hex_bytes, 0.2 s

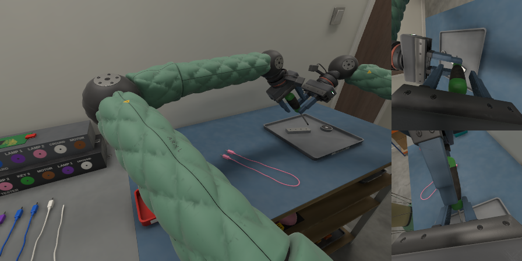R 402 310 672, -69 71 -16, -22 0 98, 26. L 376 282 664, 65 75 14, -73 66 -16, 62. Base. Camera 487, -2 51 86, 100 4 0

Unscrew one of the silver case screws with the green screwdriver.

8007FC7FC800800800E818007FE82B8008008006FF800800800
